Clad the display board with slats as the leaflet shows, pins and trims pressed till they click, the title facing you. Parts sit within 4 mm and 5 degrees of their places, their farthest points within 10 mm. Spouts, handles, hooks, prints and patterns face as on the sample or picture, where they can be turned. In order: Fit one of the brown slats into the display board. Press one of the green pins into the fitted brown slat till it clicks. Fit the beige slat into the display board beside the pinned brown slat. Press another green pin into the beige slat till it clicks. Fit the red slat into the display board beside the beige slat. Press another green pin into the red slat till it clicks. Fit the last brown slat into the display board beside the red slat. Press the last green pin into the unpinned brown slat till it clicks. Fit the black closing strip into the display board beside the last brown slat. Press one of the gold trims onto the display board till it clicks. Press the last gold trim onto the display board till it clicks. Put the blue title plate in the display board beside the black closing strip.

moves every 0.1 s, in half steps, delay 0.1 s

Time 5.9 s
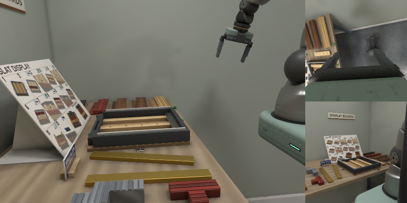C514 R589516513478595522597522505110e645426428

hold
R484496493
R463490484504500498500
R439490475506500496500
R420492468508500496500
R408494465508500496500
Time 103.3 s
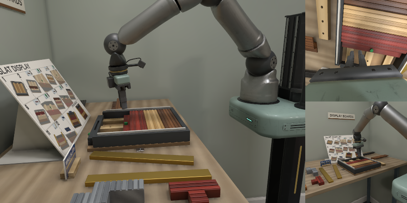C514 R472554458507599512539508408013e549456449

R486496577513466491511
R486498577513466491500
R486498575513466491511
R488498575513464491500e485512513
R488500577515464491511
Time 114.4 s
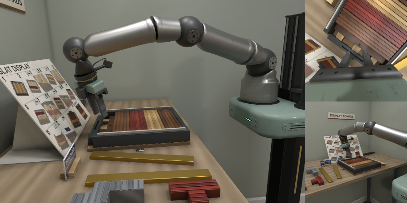C514 R454556437518595525571505430038e530488446

R476504493491534514500
R476508493491534514500
R478510491489534513500
R480512493489534513500
R482516495491534512497
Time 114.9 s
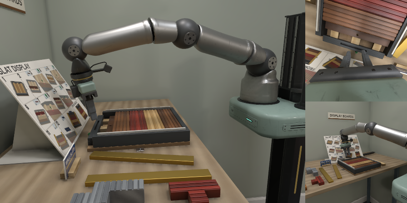C514 R447558435511599511543505410034e528489449

R486518495491534512500e508488492
R490520497491532514500
R496516498493524512500
R498512500496516506500
R498506498498510504500
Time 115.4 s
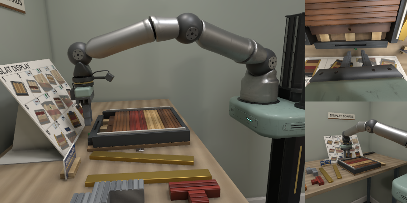C514 R444562434501600501514501401031e531485447

R500502500
hold
hold
hold
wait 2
R500528498
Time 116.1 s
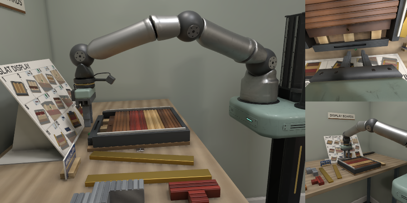C514 R444563434500600500510500400031e531483447

R500556496498500498500
R502556498
R504536500
R504518498
hold
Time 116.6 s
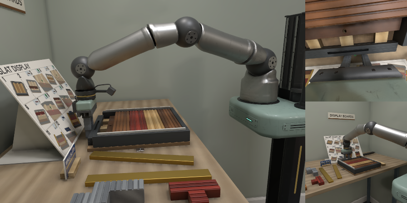C514 R444573434500600499510499400031e530488447

hold
R502502500500500500497
hold
hold
R502500500500500500497
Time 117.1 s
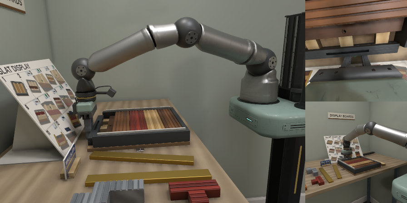C514 R444574434500600500510500401028e530488447

hold
R502500498500500500497
hold
R502502500500500500497
hold
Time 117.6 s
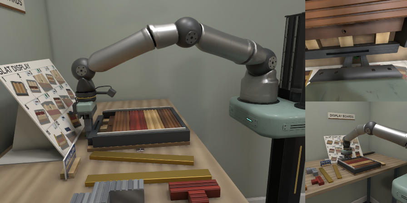C514 R444574434500600500510500401022e530488447

R502500500500500500497
hold
R502500500500500500497
hold
R502502500500500500497
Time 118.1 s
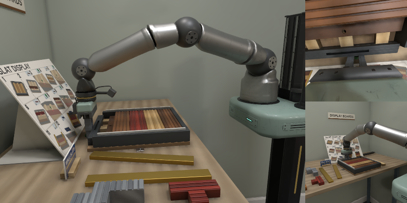C514 R444574434500600500510500401014e530488447

hold
hold
hold
hold
R500476500
R496452500
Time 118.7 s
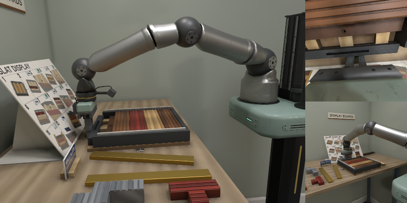C514 R444574434500600500510500401013e530488447

R498436506500498500500
R501442516500494500500
R510452547500482500500
R518464579500470500500
R521478599500464498500
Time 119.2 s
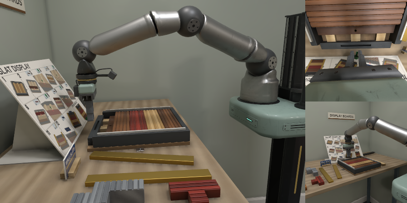C514 R445559441500600500520500402013e532479450

R521488603500462498500e512454543
R522496607500462500500e510460545
R522498607500462500500
R522500607500462500500
R520504607500464500500
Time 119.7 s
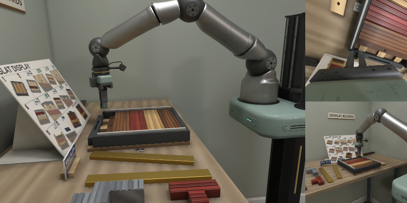C514 R451557470500600499554499416013e535466463

R522508607500464500500
R522510607502462500500
R522516605502462500500
R521526601500462500500
R518546585500464500500e487512547
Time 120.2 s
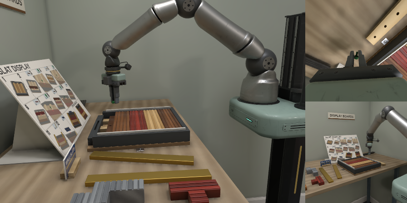C514 R457560500500600500580500440013e536461479

R513560563500468500500e482522535
R506556536500478500500
R503542516500488500500
R500524502
R500512500
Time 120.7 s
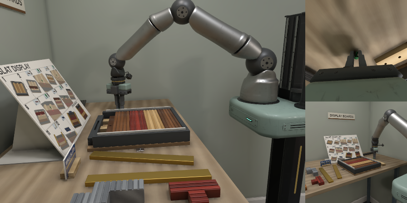C514 R460574512501600499591499459013e532465489

R500502502502500500500
R500500500
hold
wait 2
R500500500500500500508
hold
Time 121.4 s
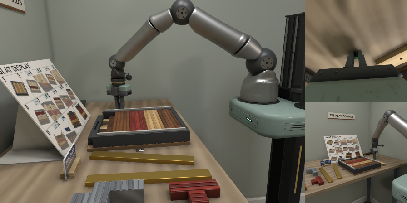C514 R460574512501600500591500459013e532466488

hold
hold
hold
hold
R500498500506502496500
R500498498515504491500
